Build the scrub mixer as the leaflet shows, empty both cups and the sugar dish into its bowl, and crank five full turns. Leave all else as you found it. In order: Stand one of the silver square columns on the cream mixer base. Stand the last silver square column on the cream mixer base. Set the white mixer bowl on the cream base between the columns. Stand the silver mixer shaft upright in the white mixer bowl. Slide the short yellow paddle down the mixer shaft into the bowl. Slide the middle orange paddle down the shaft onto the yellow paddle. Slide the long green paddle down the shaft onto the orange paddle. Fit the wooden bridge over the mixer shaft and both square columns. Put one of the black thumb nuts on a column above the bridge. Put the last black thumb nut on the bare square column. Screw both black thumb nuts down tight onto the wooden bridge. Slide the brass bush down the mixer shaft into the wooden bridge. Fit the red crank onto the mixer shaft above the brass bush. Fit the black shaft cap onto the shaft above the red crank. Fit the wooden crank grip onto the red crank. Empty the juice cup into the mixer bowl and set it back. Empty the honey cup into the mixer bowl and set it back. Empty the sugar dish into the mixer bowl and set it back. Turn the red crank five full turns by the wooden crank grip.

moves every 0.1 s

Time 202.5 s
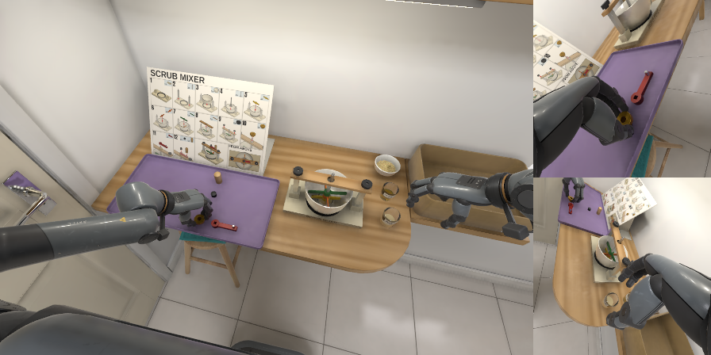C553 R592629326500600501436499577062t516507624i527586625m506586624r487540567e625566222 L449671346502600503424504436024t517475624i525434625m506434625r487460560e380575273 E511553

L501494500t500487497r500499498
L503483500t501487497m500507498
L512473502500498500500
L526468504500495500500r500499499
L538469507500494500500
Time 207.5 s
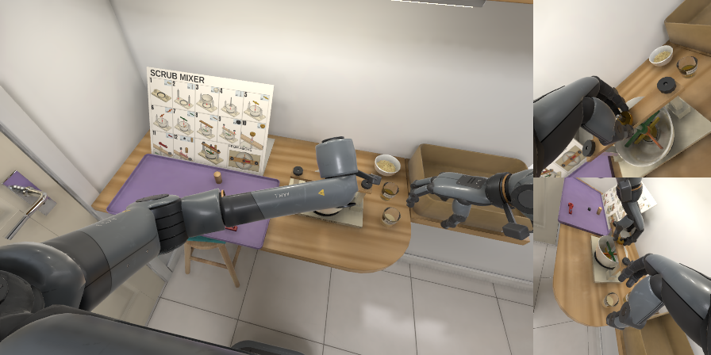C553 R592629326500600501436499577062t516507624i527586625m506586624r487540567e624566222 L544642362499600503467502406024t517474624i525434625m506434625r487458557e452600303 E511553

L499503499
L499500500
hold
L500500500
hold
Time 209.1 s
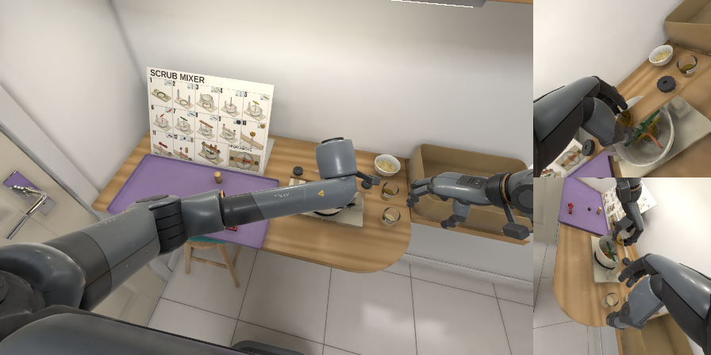C553 R592629326500600501436499577062t516507624i527586625m506586624r487540567e625566222 L544642362499600503467502406034t517479624i526428625m506429625r487458557e452601303 E511553

Lr500502506
L500495500t500503500i500497500m500496499r500502506
L500484500m500497499r500501505
L493475498t500498500i500501500m500502500r500500504
L479471495
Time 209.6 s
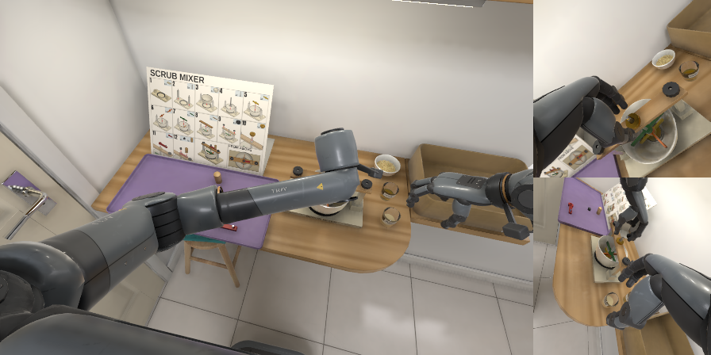C553 R592629326500600501436499577062t516507624i527586625m506586624r487540567e624566222 L542635361500600503467503406036t517480624i526427625m506427625r487460566e450600304 E511553

L465477492500499500500m500503500
L454491490
L448504488500499500500e452508485
L447510488500499500500e451505481
L449513488500499500500e453503477
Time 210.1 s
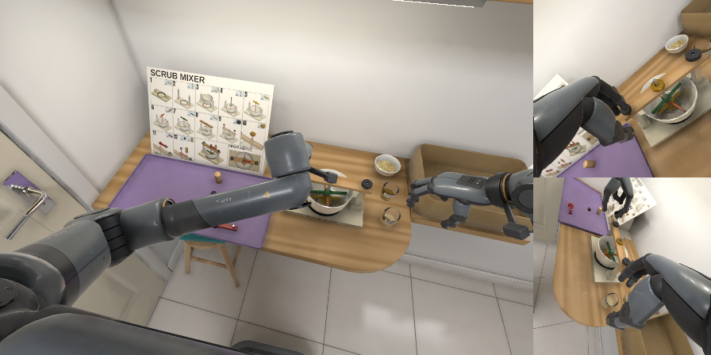C553 R592629326500600501436499577062t516507624i527586625m506586624r487540567e625566222 L516633356500600504469504405032t517478624i526429625m506429625r487460566e428603298 E511553

L451518489499498500500e456502474
L453521489e458500472
L453523489500499500500e460497471
L453524489500499500500e461493470
L453524489500499500500
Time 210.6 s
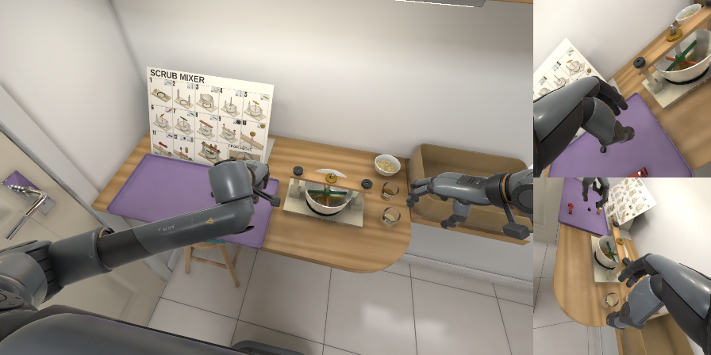C553 R592629326500600501436499577062t516507624i527586625m506586624r487540567e625566222 L490645350500600504471504404032t517478624i526429625m506429625r487460566e405602283 E511553

L454523490500499500500
L454524489500498500500
L453524489
L453524489500499500500
L461522491500499500500
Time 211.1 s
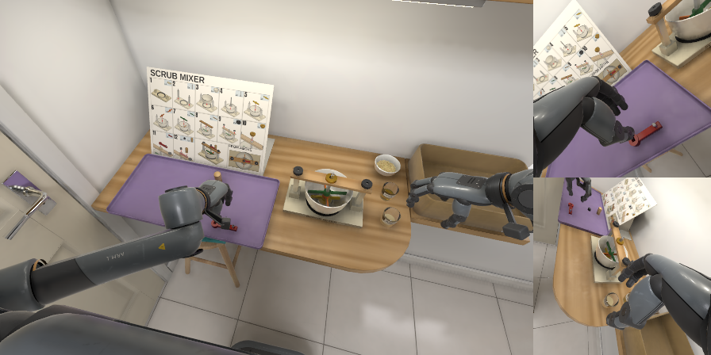C553 R592629326500600501436499577062t516507624i527586625m506586624r487540567e625566222 L465657344500600505473504404032t517478624i526429625m506429625r487460566e389594266 E511553

L477519495
L490513499
L498506500
hold
hold
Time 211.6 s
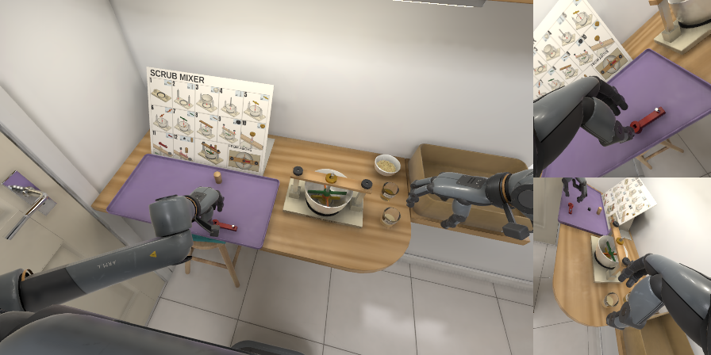C553 R592629326500600501436499577062t516507624i527586625m506586624r487540567e624566222 L461662343500600505474504404032t517478624i526429625m506429625r487460566e386593261 E511553

hold
hold
L499508499499500500500e501500502
L499517498e503503501
L499520499499500500500e505507499
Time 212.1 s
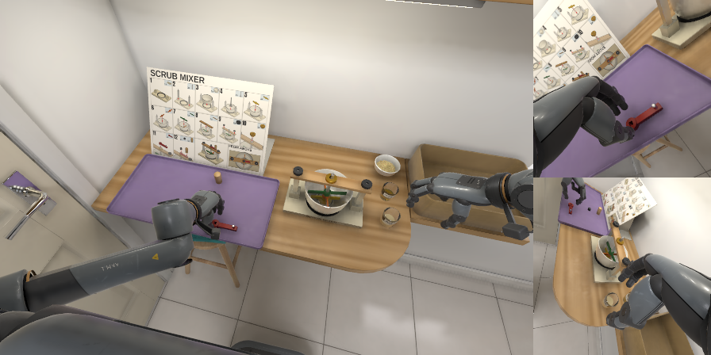C553 R592629326500600501436499577062t516507624i527586625m506586624r487540567e625566222 L460666343500600504474504404032t517478624i526429625m506429625r487460566e387593262 E511553

L500518499
L500513499
L500509500
L500505500
hold
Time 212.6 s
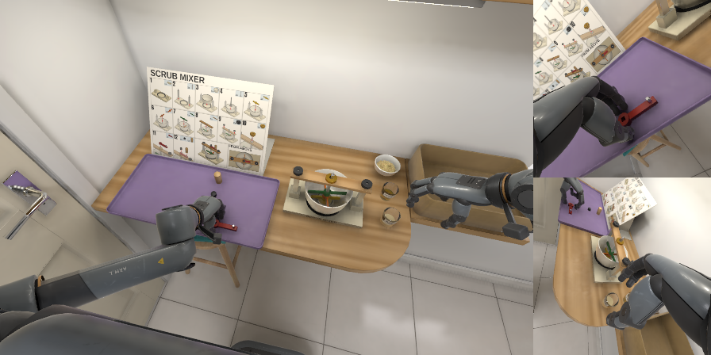C553 R592629326500600501436499577062t516507624i527586625m506586624r487540567e624566222 L460672343500600503474503403032t517477624i526429625m506429625r487460566e389596261 E511553

hold
Lt500497500i500503500m500503500
Lt500495500i500505500m500505500
Lt500495500i500505500m500505500
Lt500495500i499505500m500505500
Lt500495500i499505500m500505500
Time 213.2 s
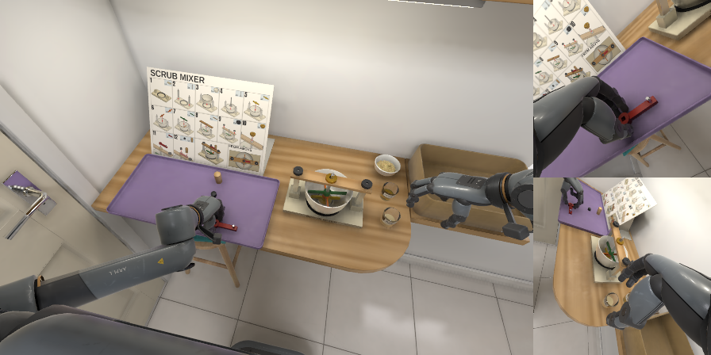C553 R592629326500600501436499577062t516507624i527586625m506586624r487540567e625566222 L460672343500600503474503403021t517472624i525435625m506435625r487460566e389596261 E511553

Lt500495500i499505500m500505500
Lt500499500i499506500m500503500
Lt500494498i500502499m500502499
Lt501489497i500504498m500504498r500500498
Lm500503498r500500497
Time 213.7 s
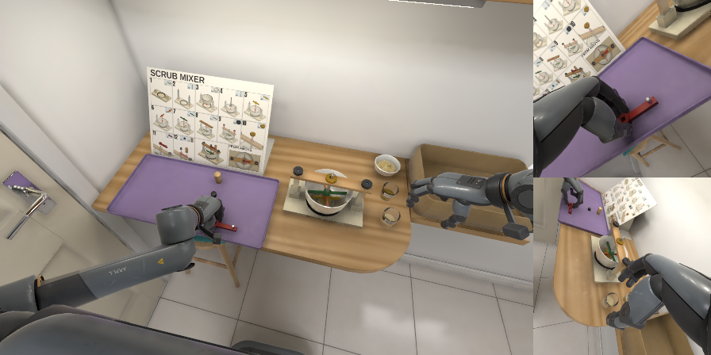C553 R592629326500600501436499577062t516507624i527586625m506586624r487540567e625566222 L460672343500600503474503403017t517470624i525437625m506437625r487460565e389596261 E511553

hold
Lr500500497
Lr500500497
hold
Lr500500497
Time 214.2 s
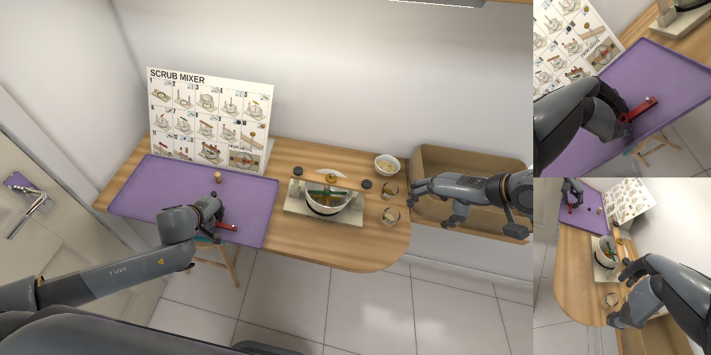C553 R592629326500600501436499577062t516507624i527586625m506586624r487540567e625566222 L460672343500600503474503403017t517470624i525437625m506437624r487460561e389596261 E511553

L500498500
L502489500
L506478501r500499498
L520471505500498500500
L534469508
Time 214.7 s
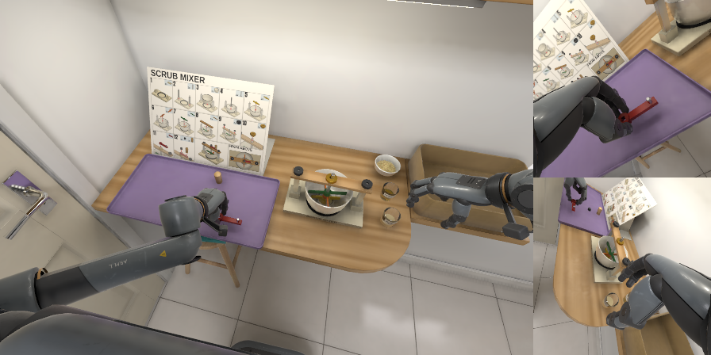C553 R592629326500600501436499577062t516507624i527586625m506586624r487540567e625566222 L466662344500600503476503403017t517470624i525437625m506437624r487459558e390596263 E511553

L543470509499498499500r500499499e520514526
L545471510500497499500e525515529
L546472511500497500500
L546472511500497500500t501489497i500506498m500505498r500499499
L545472510t501488496m500506498
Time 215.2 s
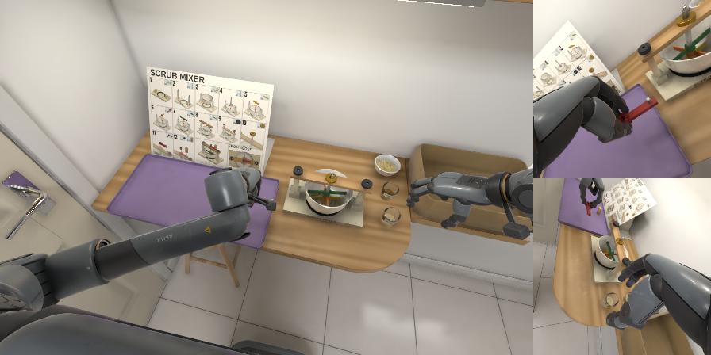C553 R592629326500600501436499577062t516507624i527586625m506586624r487540567e625566222 L491647349501600502481503402016t517470624i525437624m506437624r486457557e404604278 E511553

L545472510500498499500t501487496
L545473510500497499500t501489497m500505498
L546474511500497500500t501492498i500505499m500504499e543501529
L547477511501497500500e545497529
L549480511501497499500t501491498e546495525
